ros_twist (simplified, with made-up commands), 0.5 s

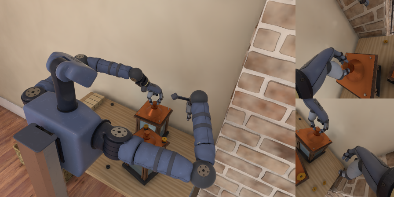R 477 -366 1204, 5 2 -100, 94 33 6, 38, tips 15 21 124, 24 73 126, 6 74 126, -10 40 66, -21 39 59. L 551 -137 1126, 4 -4 -100, -70 71 -6, 18, tips 15 -31 124, 23 -63 125, 6 -64 125, -10 -43 56, -20 -38 54. Base. Camera -450 -606 1994, 71 36 -61, 51 -86 7

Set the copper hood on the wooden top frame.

right_twist: {linear: {x: 0.000, y: 0.000, z: 0.000}, angular: {x: 0.00, y: 0.00, z: 0.00}}
right_gripper: {position: 0.038}
right_thumb: {thumb_x: 0.000, thumb_y: 0.000, thumb_z: 0.000}
right_index: {index_x: 0.000, index_y: 0.000, index_z: 0.000}
right_middle: {middle_x: 0.000, middle_y: 0.000, middle_z: 0.000}
right_ring: {ring_x: 0.000, ring_y: 0.000, ring_z: 0.000}
right_little: {little_x: 0.000, little_y: 0.000, little_z: 0.000}
left_twist: {linear: {x: 0.000, y: 0.000, z: -0.014}, angular: {x: 0.00, y: 0.00, z: 0.00}}
left_gripper: {position: 0.003}
left_thumb: {thumb_x: -0.005, thumb_y: 0.032, thumb_z: 0.020}
left_index: {index_x: 0.003, index_y: -0.018, index_z: 0.008}
left_middle: {middle_x: 0.001, middle_y: -0.016, middle_z: 0.008}
left_ring: {ring_x: 0.000, ring_y: 0.000, ring_z: 0.000}
left_little: {little_x: -0.004, little_y: 0.000, little_z: -0.001}
cmd_vel: {linear: {x: 0.000, y: 0.000}, angular: {z: 0.000}}
